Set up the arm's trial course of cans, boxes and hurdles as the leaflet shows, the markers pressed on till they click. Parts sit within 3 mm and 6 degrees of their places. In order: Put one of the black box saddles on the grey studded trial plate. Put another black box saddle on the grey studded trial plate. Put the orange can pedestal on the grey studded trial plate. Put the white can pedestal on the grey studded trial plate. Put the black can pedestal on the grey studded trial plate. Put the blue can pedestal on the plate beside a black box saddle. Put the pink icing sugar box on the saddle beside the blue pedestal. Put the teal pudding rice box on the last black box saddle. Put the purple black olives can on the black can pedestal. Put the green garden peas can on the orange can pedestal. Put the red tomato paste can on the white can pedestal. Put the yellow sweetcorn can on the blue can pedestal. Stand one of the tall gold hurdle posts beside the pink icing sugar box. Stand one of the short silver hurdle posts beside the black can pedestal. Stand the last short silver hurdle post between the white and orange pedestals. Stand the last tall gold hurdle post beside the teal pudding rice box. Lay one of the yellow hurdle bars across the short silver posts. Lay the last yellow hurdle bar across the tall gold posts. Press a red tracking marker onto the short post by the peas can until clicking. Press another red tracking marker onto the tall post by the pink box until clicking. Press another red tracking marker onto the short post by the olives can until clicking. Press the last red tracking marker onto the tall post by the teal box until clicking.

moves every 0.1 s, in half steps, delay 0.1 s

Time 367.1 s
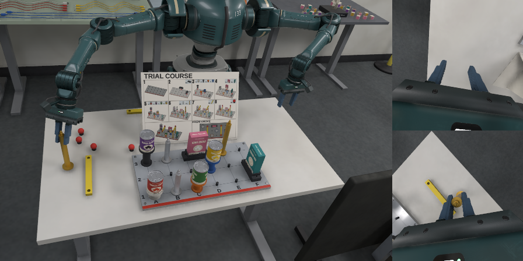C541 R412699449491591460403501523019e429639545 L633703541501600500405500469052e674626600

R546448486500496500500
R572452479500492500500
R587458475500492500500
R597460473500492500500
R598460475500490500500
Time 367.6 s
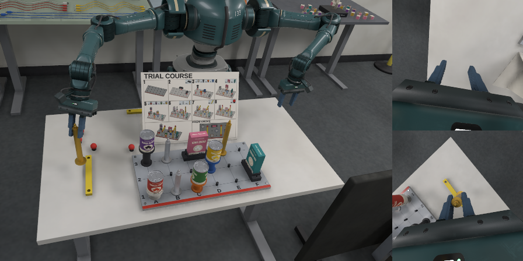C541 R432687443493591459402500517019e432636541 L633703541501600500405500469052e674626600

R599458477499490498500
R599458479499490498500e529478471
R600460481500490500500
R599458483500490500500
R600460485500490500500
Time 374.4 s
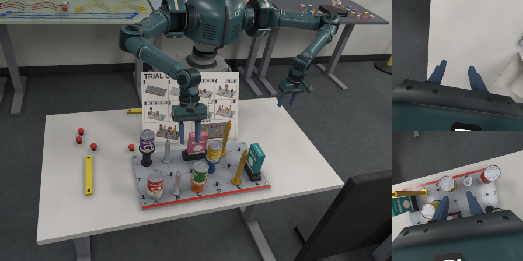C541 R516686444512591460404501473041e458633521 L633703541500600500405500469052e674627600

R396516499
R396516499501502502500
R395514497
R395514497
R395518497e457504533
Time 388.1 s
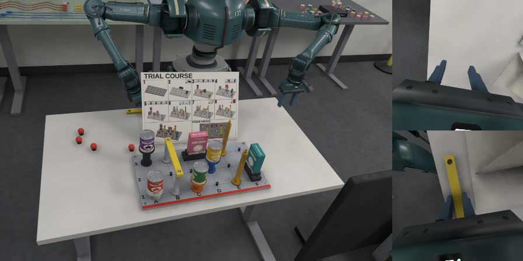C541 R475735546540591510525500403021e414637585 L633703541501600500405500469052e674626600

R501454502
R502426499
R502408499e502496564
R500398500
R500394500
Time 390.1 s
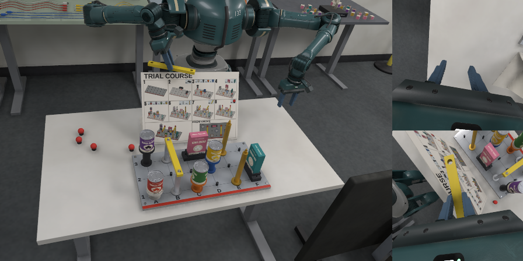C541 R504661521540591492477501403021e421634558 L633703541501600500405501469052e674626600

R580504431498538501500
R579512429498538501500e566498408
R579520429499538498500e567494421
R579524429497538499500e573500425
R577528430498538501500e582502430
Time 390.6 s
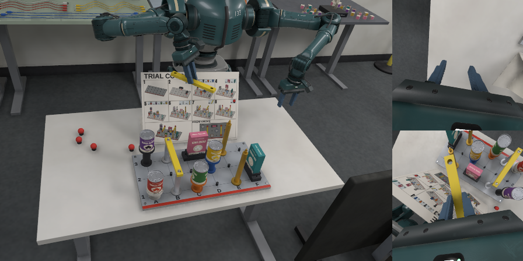C541 R526664502535591478445501416021e440634533 L633703541501600500405501469052e674626600

R577530430498538501500
R577528430497538499500
R577528430497538499500
R575530430500538500500
R577530430500538500500
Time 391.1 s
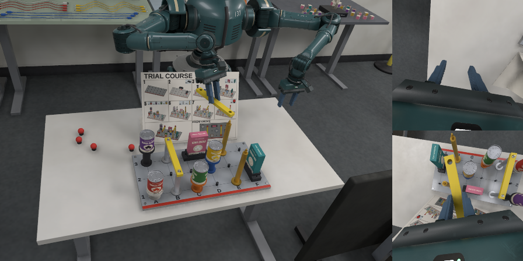C541 R545671485526591468422501438021e459635520 L633703541501600500405501469052e674626600

R576530432498538501500
R567530438498534501500
R558534446498530501500
R539538463497520499500
R520538479497510499500
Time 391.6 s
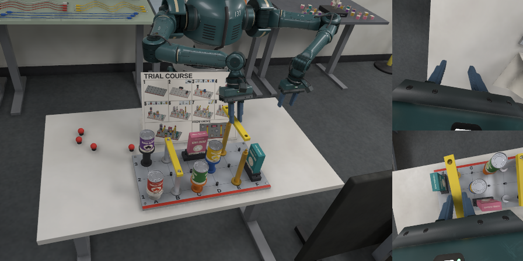C541 R565680468514592462405502468021e488638513 L633703541501600500405501469052e674626600

R504526490498504501500
hold
hold
R498500501
hold
R498504501
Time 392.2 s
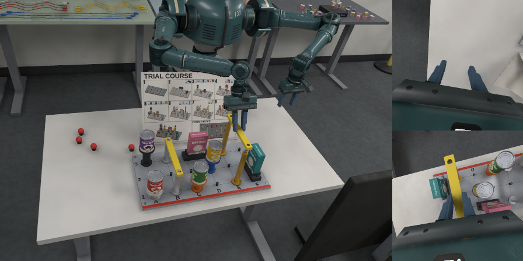C541 R567685466513591461404501471021e489640513 L633703541501600500405500469052e674626600

R498508501
R500512500
R500512500
R500512500
R500510500
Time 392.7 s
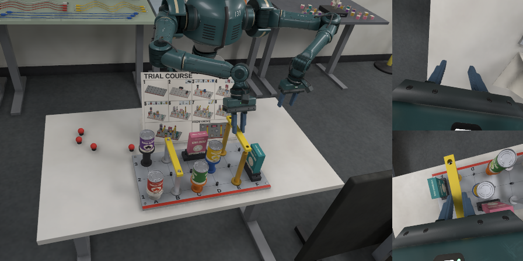C541 R567687466513591461404501471021e489641513 L633703541500600500405500469052e674626600

R500510500
R500510500
R500512500
R500512500
R500510500
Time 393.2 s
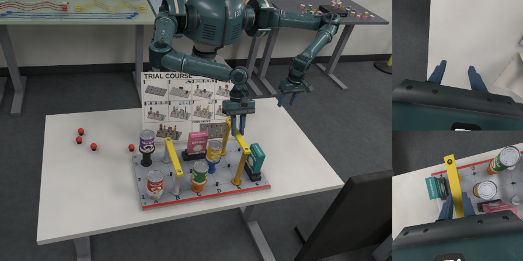C541 R567690466513591461404501471021e489643513 L633703541501600500405500469052e674626600

R500508500
R500506500
hold
hold
R500502500500500500513
R500498500
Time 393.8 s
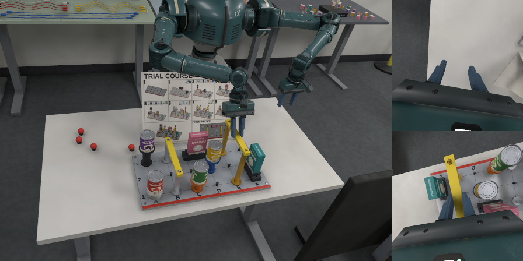C541 R567691466513591461404501471021e489643513 L633703541501600500405500469052e674626600

R498478501
R492454501500500500514
R476452504
R457466505500498500500
R429482507500496500500
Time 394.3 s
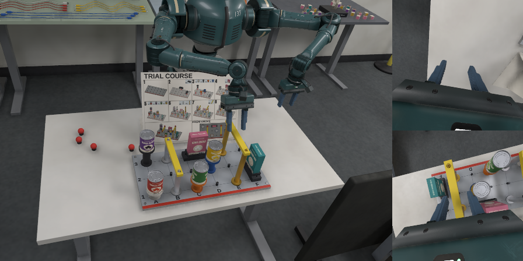C541 R561683467513591461404501471044e484639514 L633703541500600500405500469052e674626600

R409494509500494500500e409494516
R397502512e398494525
R392506512502496499500
R392508512502494499500
R392508512500494500500
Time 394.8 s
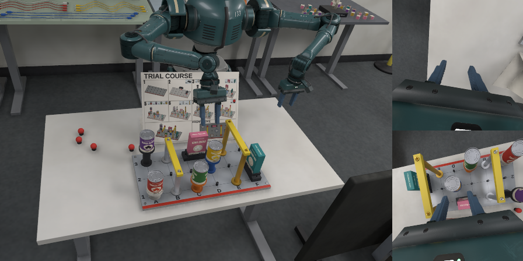C541 R534683470515591462406501466044e457639521 L633703541500600500405500469052e674627600

R391510514501494502500
R391510512501494502500
R391510512
R392508512500496500500
R392508512502494499500
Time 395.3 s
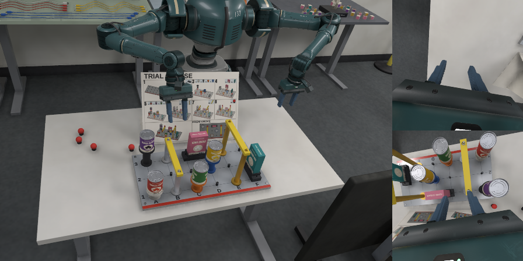C541 R504685473517591462408501462044e434640538 L633703541500600500405500469052e674627600

R392510512502494499500
R393514513501496502500
R393520513501496502500
R397530512500494500500
R399540511500494500500
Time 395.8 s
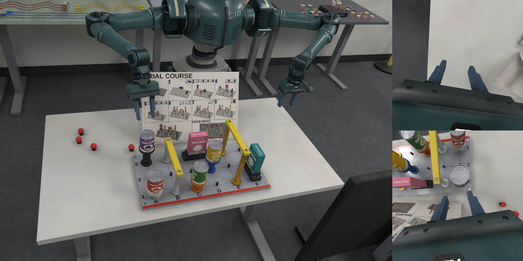C541 R476690477518591463410501457044e421638558 L633703541500600500405500469052e674627600

R399544511500496500500
R399544511500496500500
R401544512500496500500
R401544512500496500500
R401546510501494502500
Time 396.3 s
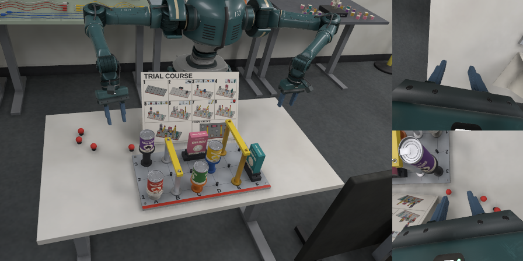C541 R448702480520591464412501453044e417636570 L633703541500600500405500469052e674627600

R401546510501494502500
R401544512500496500500
R401544512498496501500
R408546512498496501500
R419546509501496502500
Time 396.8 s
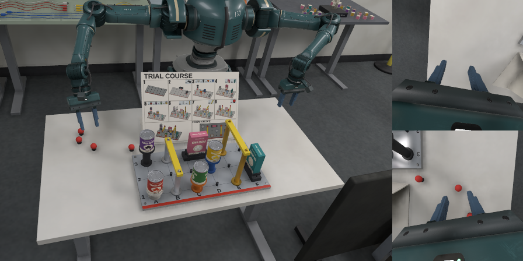C541 R422715483521591464414500449044e416636572 L633703541500600500405500469052e674627600

R446546505501496502500
R471542503
R488526503
hold
hold
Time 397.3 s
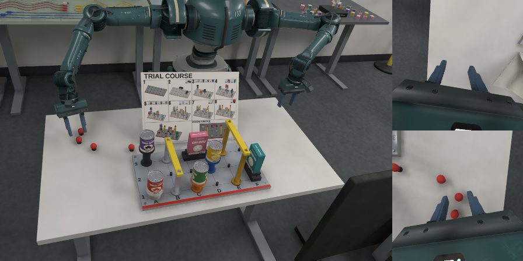C541 R414723484521591465415500448044e417638568 L633703541501600500405500469052e674627600

hold
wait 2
R500510500
R500524500
R500536500
R499540498
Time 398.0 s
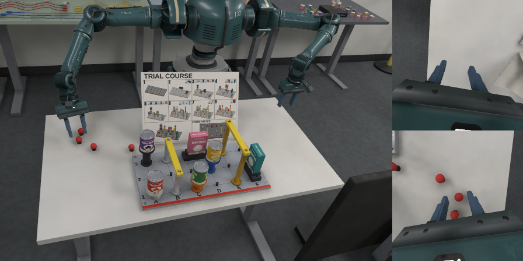C541 R414726484521591465415500448044e418639566 L633703541501600500405500469052e674627600

R500536500
R500528500500500500460
R501518502500500500460
R500508500500500500461
hold
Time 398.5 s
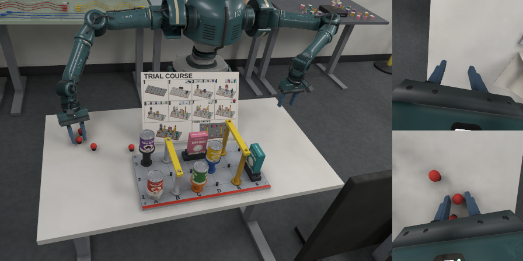C541 R414734484521591465415500448025e419641563 L633703541501600500405500469052e674627600

hold
hold
R500480500
R504458498
R512438493
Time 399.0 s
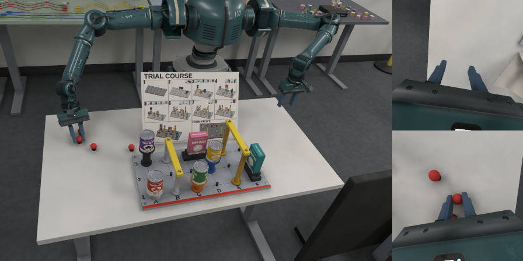C541 R414731484521591465415500448022e418640565 L633703541501600500405500469052e674627600

R529428486
R550430473
R567438464
R578446457
R580448457
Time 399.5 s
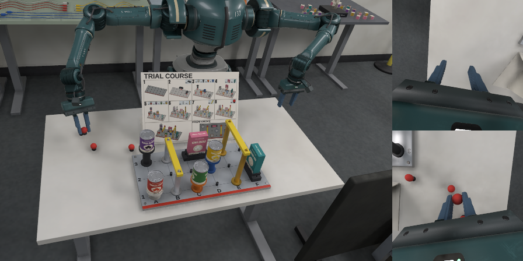C541 R424715479521591465415500448022e417637568 L633703541501600500405500469052e674627600

R580448457
R580448457
R581450456
R581450456
R580450457
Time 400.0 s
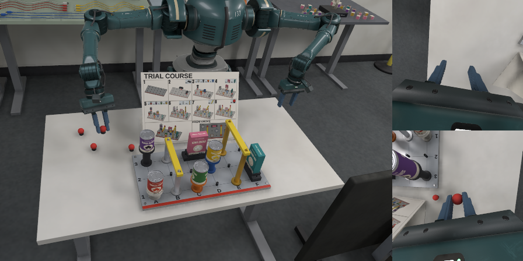C541 R448699466522591465415500448022e422640557 L633703541501600500405500469052e674627600

R580450457
R580452457e534500445
R581454456e540496440
R585466454e545494441
R588482451e554500437
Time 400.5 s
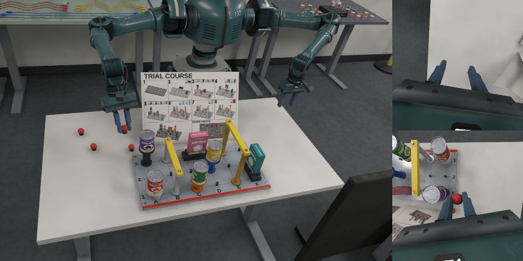C541 R470686454522591466415501448022e432640541 L633703541501600500405500469052e674626600

R590496450
R590508450
R591516452
R589522453
R589522453
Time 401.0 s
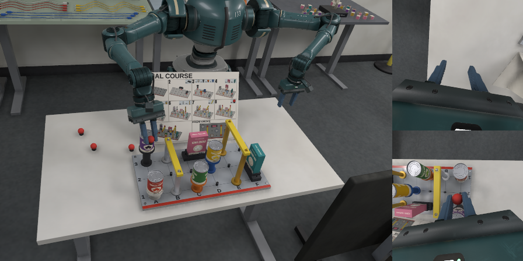C541 R492687442522591466415501448022e446641528 L633703541501600500405500469052e674627600

R586522452
R576526458
R560530467
R537536479
R518538491
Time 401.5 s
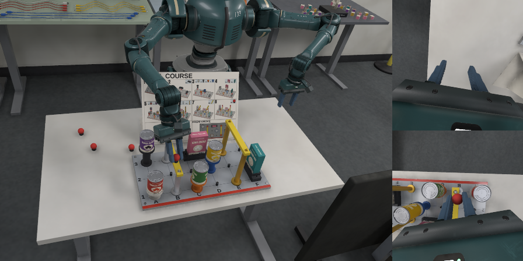C541 R514695430522591466415501448022e471645516 L633703541501600500405500469052e674627600

R506524498
hold
R500500500
hold
hold
R500504500
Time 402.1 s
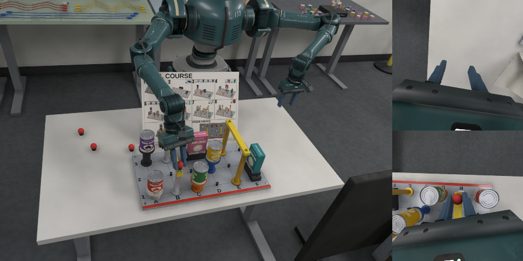C541 R515699429522591466415501448022e472646516 L633703541501600500405500469052e674627600

R500508500
R500510500
R498510501
R498510501
R499510498
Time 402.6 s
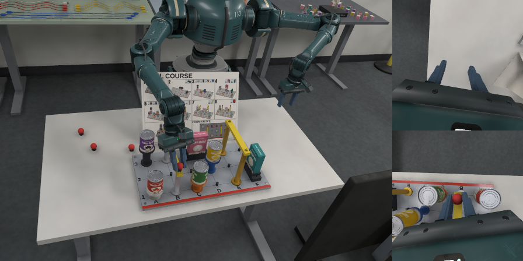C541 R515702429522591466415501448022e472647516 L633703541501600500405500469052e674627600

R500510500
R500508500
R500510500
R500516500
R500520500
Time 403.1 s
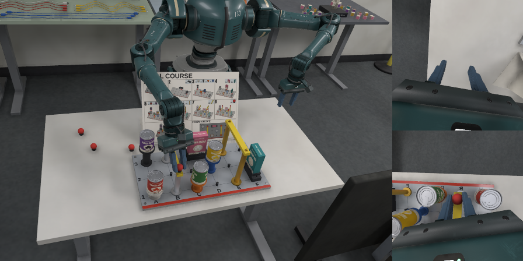C541 R515702429522591465415501448022e472648516 L633703542501600500405500469052e674627600

R498522501
hold
hold
R500518500
R500512500
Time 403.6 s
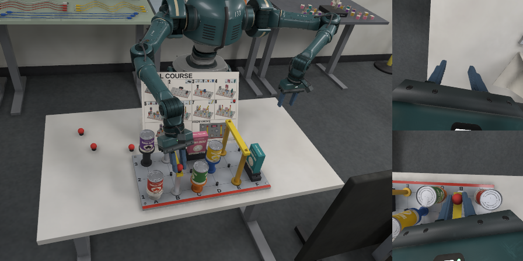C541 R515703429523591465415501448022e472648516 L633703542500600500405500469052e674627600

R500508500
R500504500
hold
hold
R500502500500500500514
R500498500
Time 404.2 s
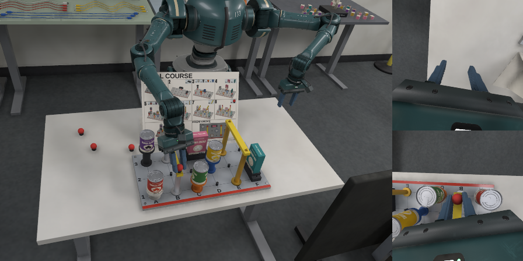C541 R515703429522591465415501448023e472648516 L633703541501600500405500469052e674627600

R500478500
R498452501
R492438506
R479442513503500501508
R456460524506500504500
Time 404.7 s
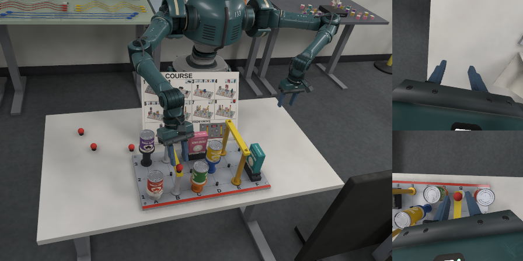C541 R513691430522591466415501448044e468643517 L633703541500600500405500469052e674627600

R435478537509500505500
R416490547511500506500
R406494551513500505500
R403496555514500507500
R402496557512500508500
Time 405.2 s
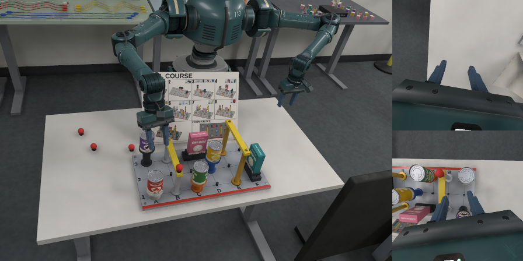C541 R494688441517595473415501448044e454641523 L633703541500600500405500469052e674627600

R402498555512500508500
R402502555514500507500
R403508555514500507500
R405516554511500506500
R412538549511500506500
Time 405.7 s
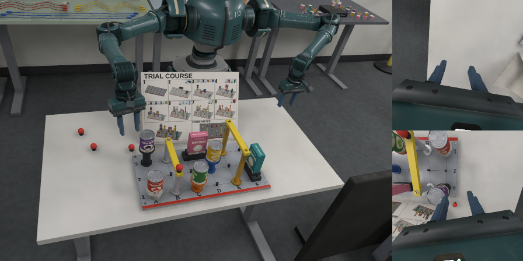C541 R465689458510598485415500448044e435640537 L633703541500600500405500469052e674627600

R419558546511500506500
R422568543511500506500
R424570542509500507500
R424570542509500507500
R424570542509500505500
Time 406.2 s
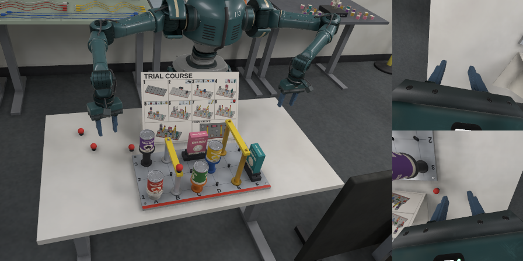C541 R443706470504600494415500448044e428643546 L633703541500600500405500469052e674627600

R430568540509500505500
R441566535508500503500
R460558523505500502500e499504503
R479546511
R493526503
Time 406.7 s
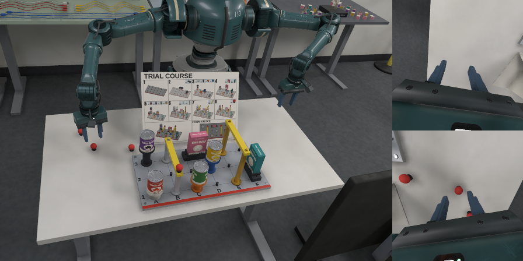C541 R430723477501600500415501448044e427645549 L633703541501600500405500469052e674627600

hold
hold
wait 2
R502510499
R502520499501500502500
R500532500
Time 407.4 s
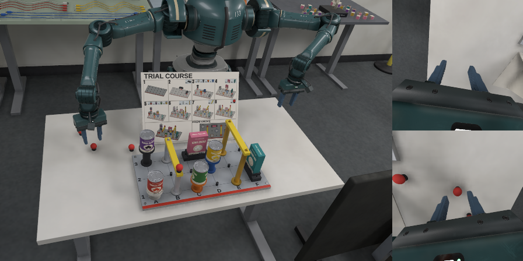C541 R430725477501600500415501448044e427645549 L633703541501600500405500469052e674627600

R500536500
R500534500
R500526500500500500460
R500516500500500500460
R500506500500500500460
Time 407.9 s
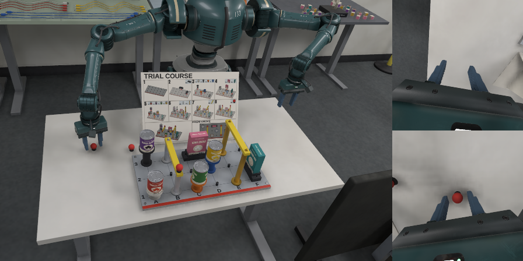C541 R430733477500600500414500448042e429648546 L633703541501600500405500469052e674627600

R500502500498500501467
hold
hold
hold
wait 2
R502480499
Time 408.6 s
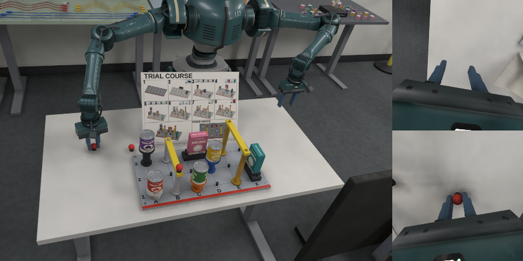C541 R430734477500600500414500448023e429648546 L633703541500600500405500469052e674627600

R507460501
R522448502
R543448504
R571454504
R588460505
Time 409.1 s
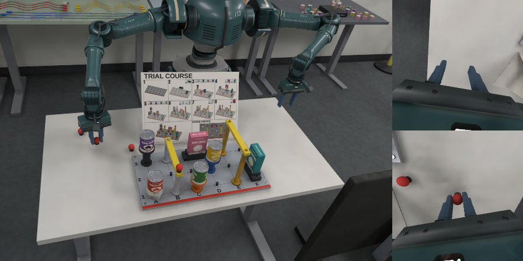C541 R437723478500600499414499448023e426644549 L633703541501600500405500469052e674627600

R595462506
R597460506
R597462506
R597462506
R598462507e522490469
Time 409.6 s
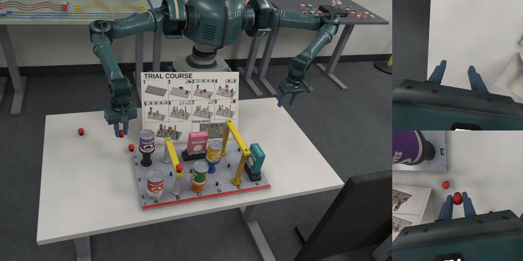C541 R463712479500600499415500448023e429644545 L633703541501600500405500469052e674627600

R597462506e530490462
R597462506
R598462507
R597460506
R597462506
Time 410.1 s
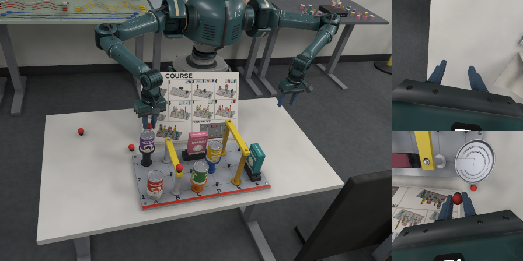C541 R489701481500600500415500448023e439642534 L633703541501600500405501469052e674627600

R597462506
R598462507
R598462507
R597462506
R597462506
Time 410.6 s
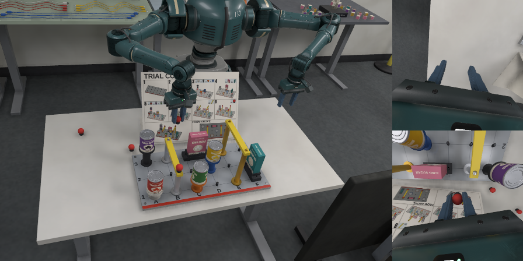C541 R516691483500600500415500448023e455640522 L633703541501600500405501469052e674627600

R597462506
R597462506e579476470 Le500498500
R597462506
R597466506
R595474506
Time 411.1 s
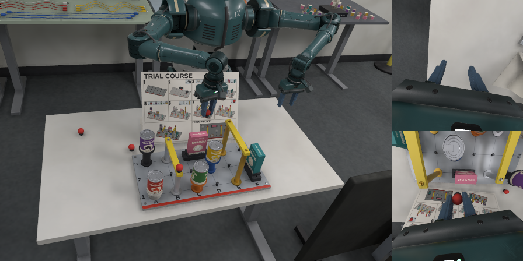C541 R542681484500600500415500448023e477635515 L633703541501600500405500469052e674626600

R585492506
R567510505
R542526502
R522534500
R506524500
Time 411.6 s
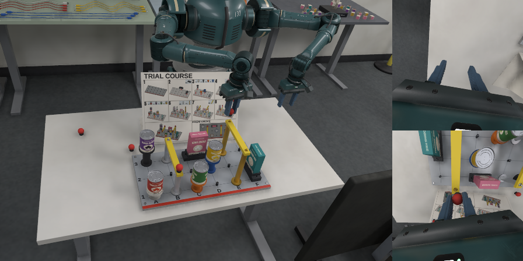C541 R560681485500600500415500448023e490635513 L633703541501600500405500469052e674626600

hold
hold
hold
R500502500
R500508500
R500512500502500499500
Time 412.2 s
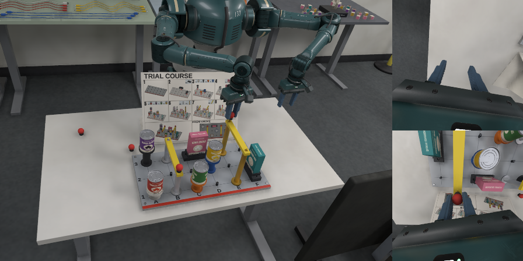C541 R561684485500600500415500448023e491637513 L633703541501600500405500469052e674626600

R500512500
R500510500
R500510500
R500510500
R500512500
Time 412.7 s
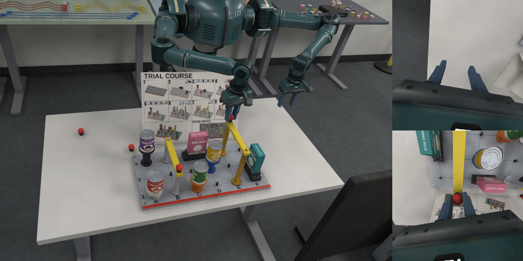C541 R561687485501600501415501448023e491638513 L633703541501600500405500469052e674626600

R500516500
R500520500
R498524501
hold
R498520501
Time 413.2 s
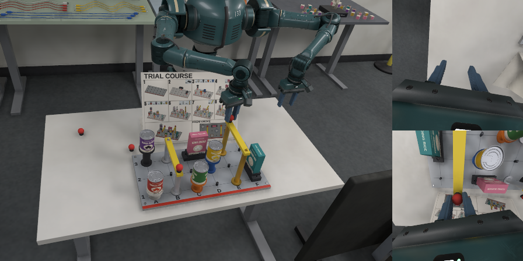C541 R561688485501600500415501448023e491638513 L633703542501600500405500469052e674626600

R500516500
R500512500
R500508500
R498504501
hold
hold
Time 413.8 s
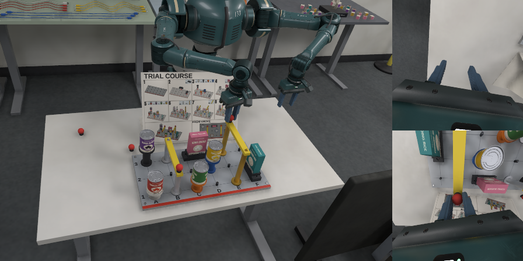C541 R561688485501600501415501448023e491638513 L633704541501600500405500469052e674626600

R500502500500500500514
R500498500
R500478500
R500456500
R492444501
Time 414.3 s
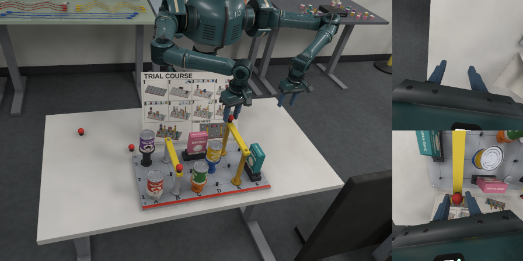C541 R561685485501600501415501448037e491636513 L633703541501600500405500469052e674626600

R481446501500498500508
R458462504
R435482505500496500500
R414498507500496500500
R402508508502496499500
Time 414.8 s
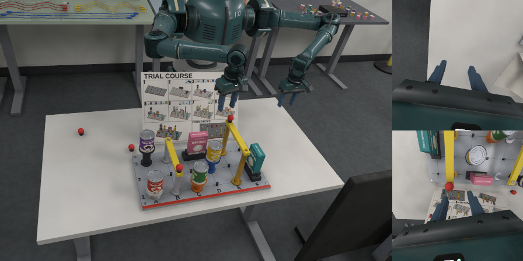C541 R550675486501600500416501446045e478633514 L633703541500600500405500469052e674626600

R398516509503494501500
R400522509501494502500
R400526509500494500500
R399526507500494500500
R397524507
